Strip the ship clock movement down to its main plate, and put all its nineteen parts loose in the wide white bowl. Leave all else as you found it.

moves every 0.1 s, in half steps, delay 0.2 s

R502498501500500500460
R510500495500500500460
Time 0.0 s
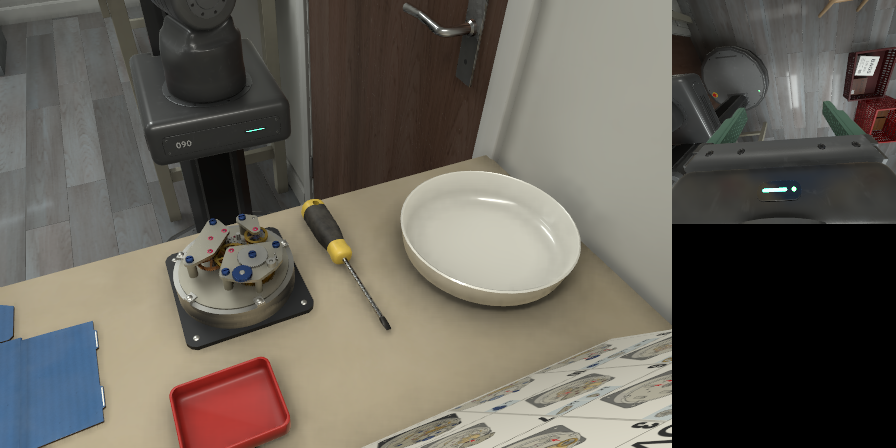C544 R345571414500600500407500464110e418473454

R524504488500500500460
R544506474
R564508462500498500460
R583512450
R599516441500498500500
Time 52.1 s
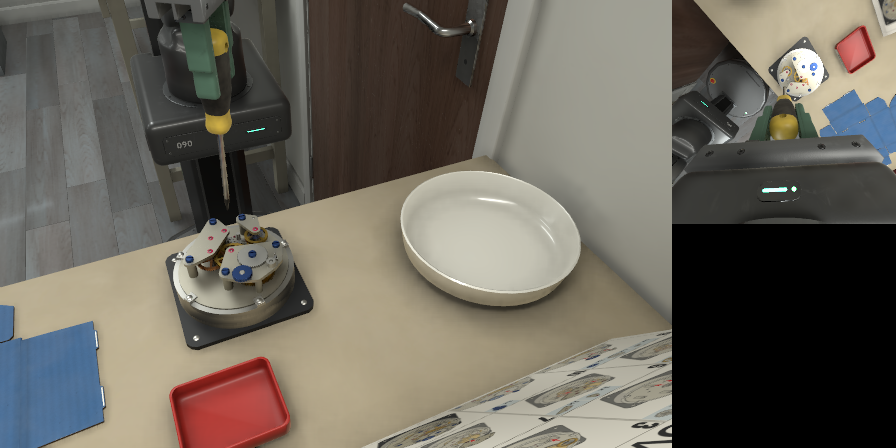C544 R472563364500600500473500404032e452472448

R504502500500586500500
R504504500500562500500
R504506501500536500500
R501506503500516500500
R499506502
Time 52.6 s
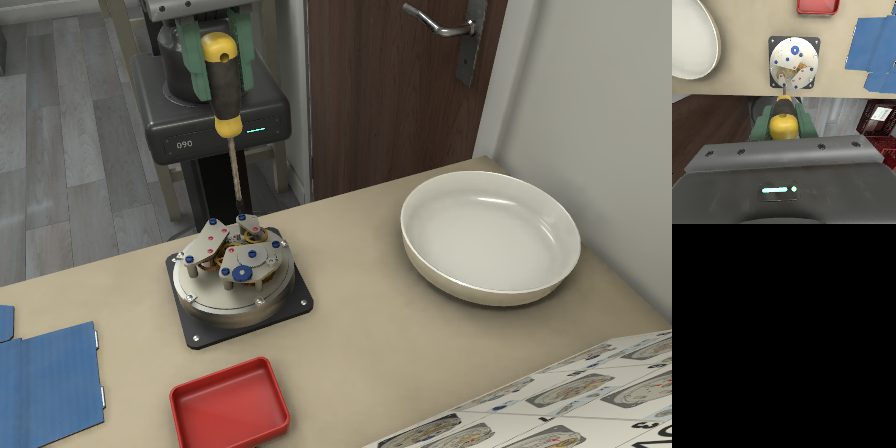C544 R474564363500600500411500454032e453473446

R499506502
R499504502
R499504502
R499504502500502500500
R499506502
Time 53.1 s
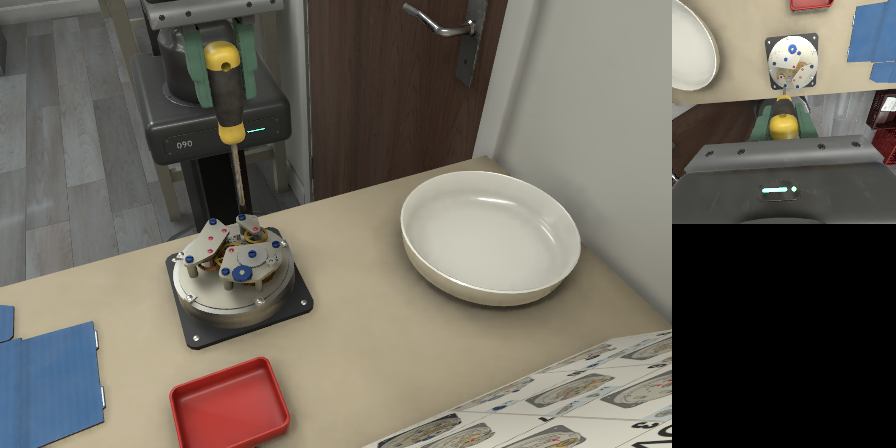C544 R474566363500600500408500460032e453473446

R499506502
hold
hold
R500496500
R500486500
hold
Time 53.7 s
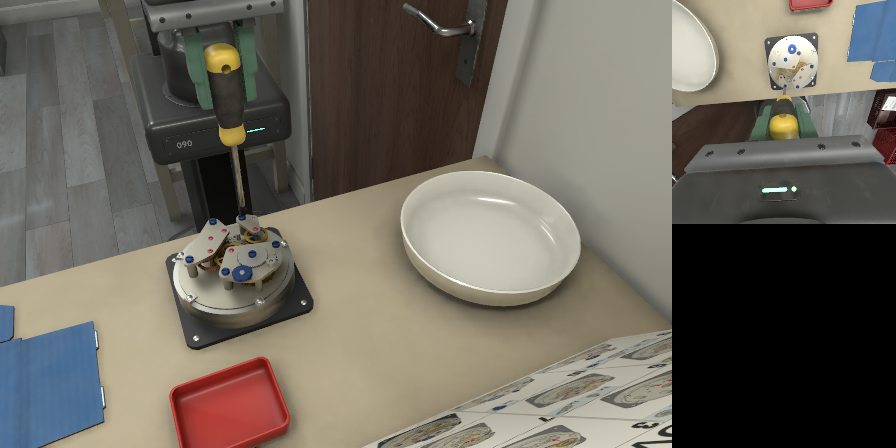C544 R474567363500600500408500461032e453473446

R499498502
R499506502
R499506502
R499504502
R499504502
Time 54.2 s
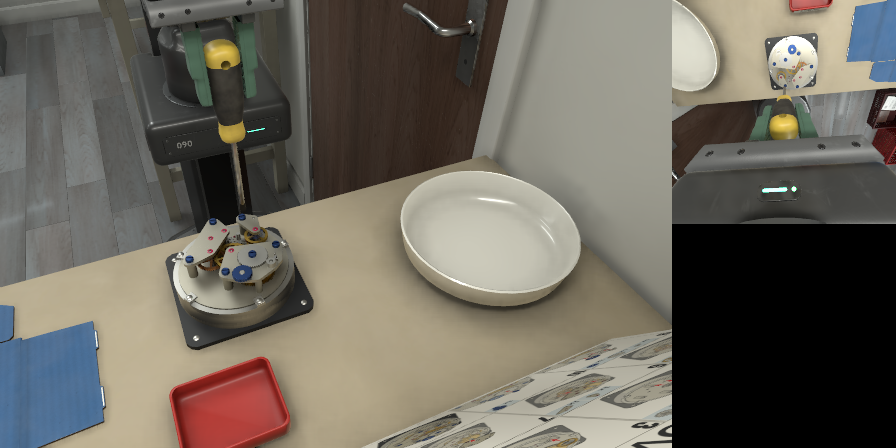C544 R474566362500600500408500461032e453473446

R499504502
R499504502
R499504502
hold
hold
R499504502500486500500
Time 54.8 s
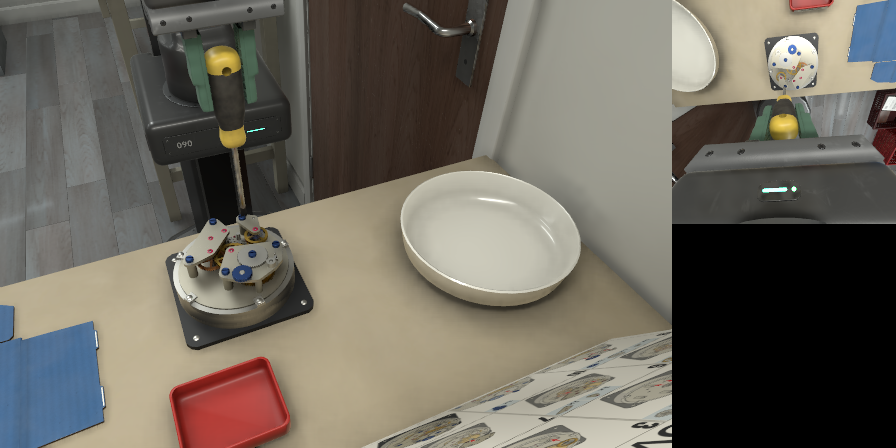C544 R474567363500600500408500461032e453473445

R499504504500470500500
R500506504500454500500
R502506505500440500500
R503506508499422502500
R503506510499406502500
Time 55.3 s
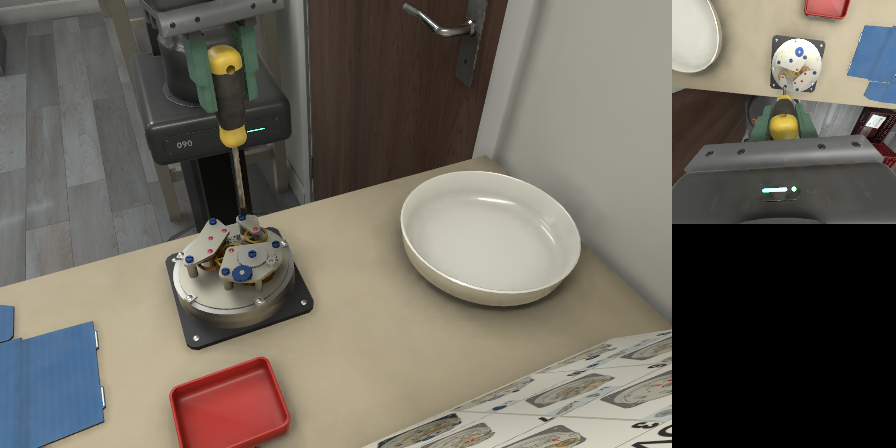C544 R474567363501600500421501439032e453473446

R501506509500400500500
R499506508500400500500
R498506510500400500500
R496506509497398501500
R495506509497398501500
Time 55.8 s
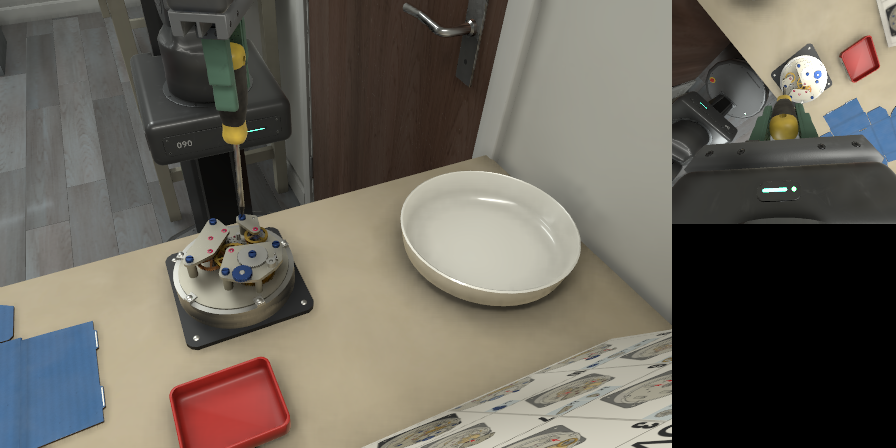C544 R475567365500600501496501400032e453473447

R493506508500400500500
R493506506500400500500
R492506505498398499500
R492506503498398499500
R490506503498400499500
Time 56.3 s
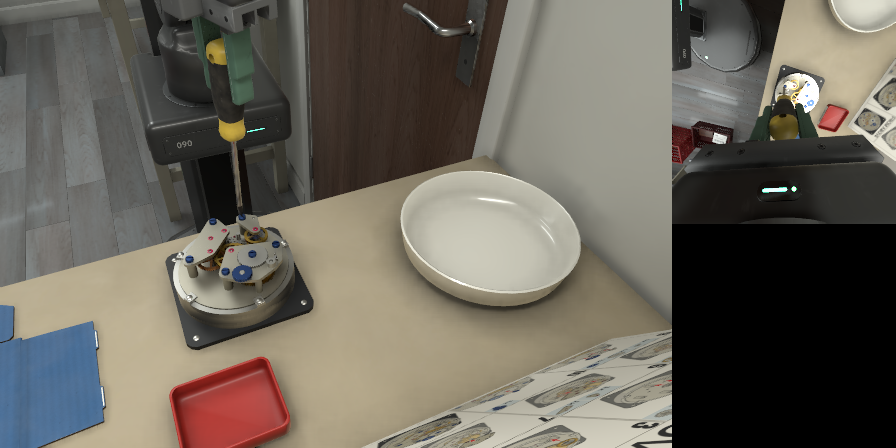C544 R474567367500600500578500437032e452472449

R491506501500400500500
R492506499500406500500
R496506499500440500500
R498506499
hold
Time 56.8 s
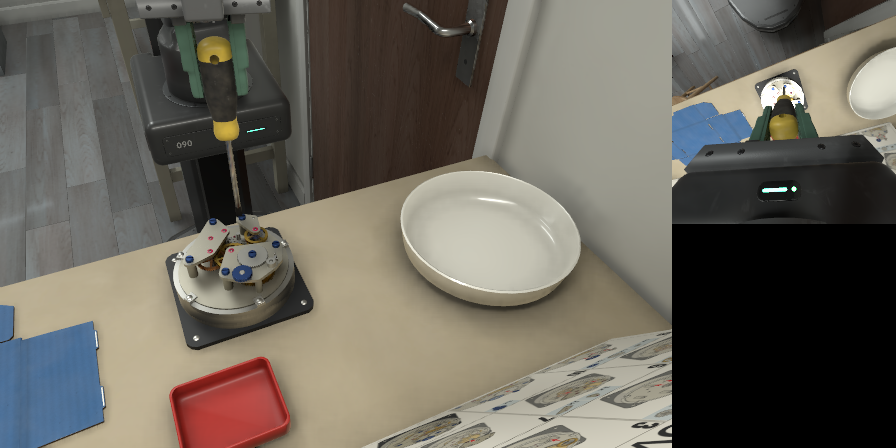C544 R471567367500600500598500520032e451472450

R500506500498498499500
hold
hold
R500494500
R502484501500502500500
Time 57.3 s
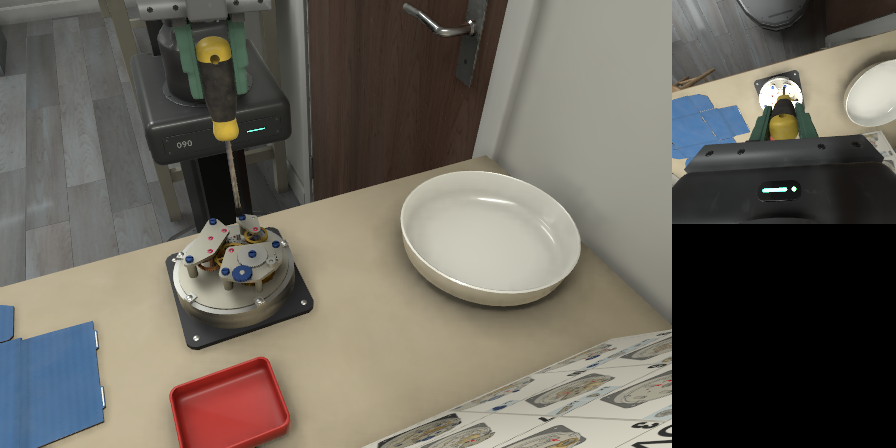C544 R471567367500600500597500524032e451472450

R511472498496514499500
R523470496493530495500
R534482496490552492500
R541494494487572489500
R544502495487582484500
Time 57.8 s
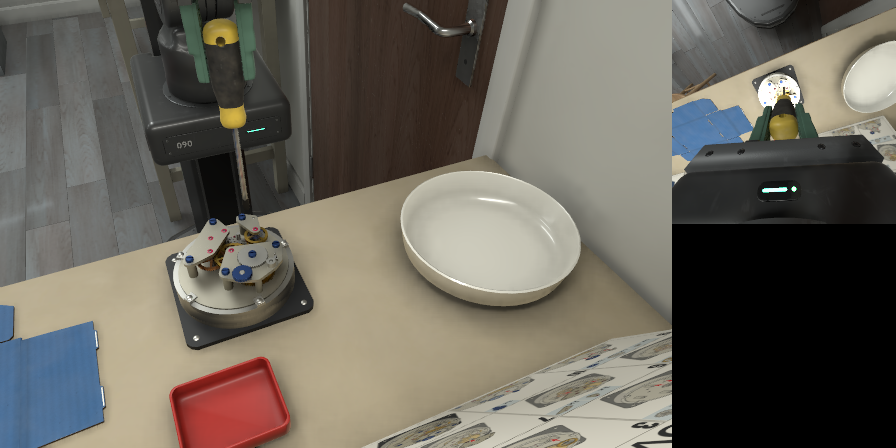C544 R475562366502600497600499508032e451471452

R543504495488588481500
R543504495490590477500
R541502492490588475500
R540504490491588473500
R540504490492588469500
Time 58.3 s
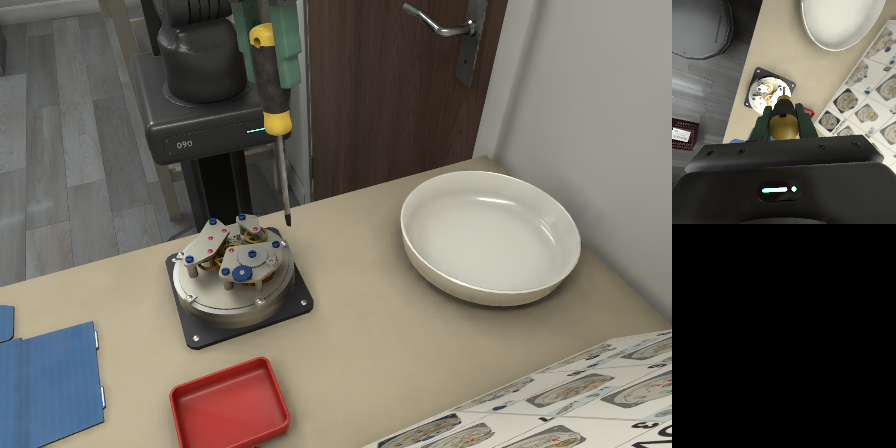C544 R487563365510598481574480436032e451471455

R540506490494586466500
R538506489495586462500
R537506488497584458500
R533508487497582456500
R528520487501580453500
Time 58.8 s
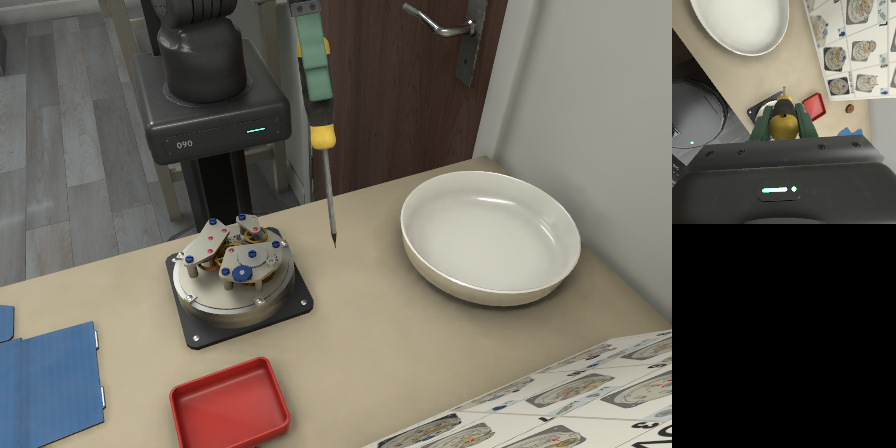C544 R498565361517592464497464407032e452471457

R523532490501578451500
R514542492503572452500
R503548497502564454500
R497554497501552462500
R498556495502538471500
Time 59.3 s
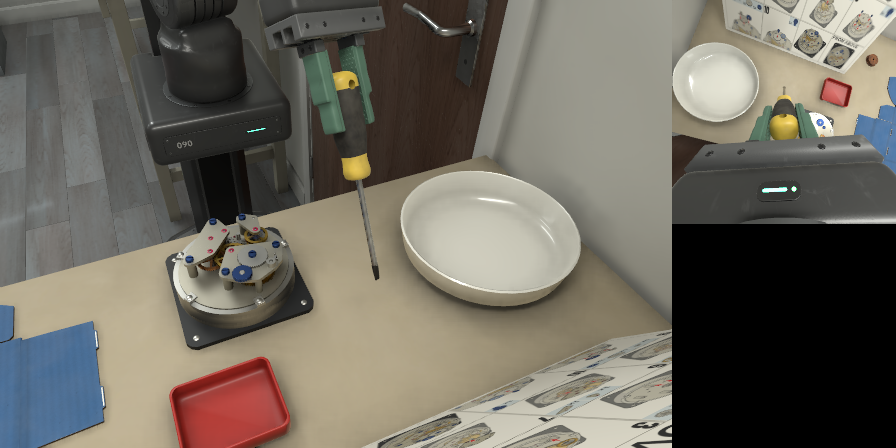C544 R504573358525583450425483436032e455471455

R500554494503524482500
R501548492501510492500
R495544507503502499500
R486544527507500503500
R479534528511502504500
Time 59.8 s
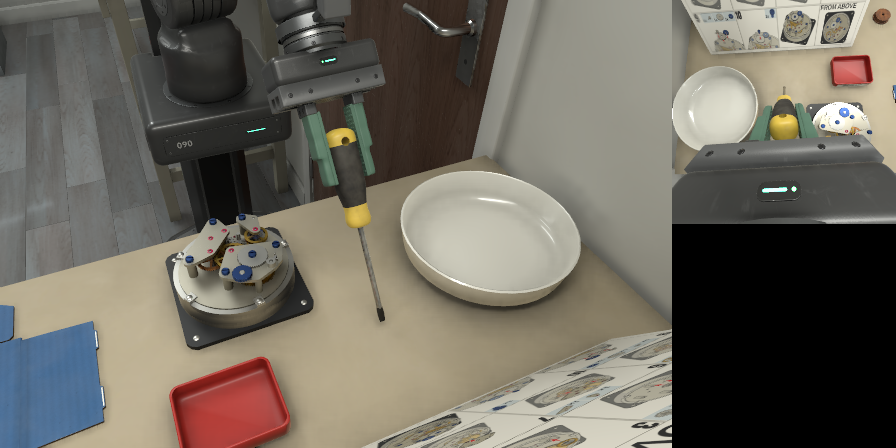C544 R504587356526579445410499456032e461474445

R481536529516502508500
R487536529521500512500
R488538527527500514500
R489540528530500516500
R489542528534500517500
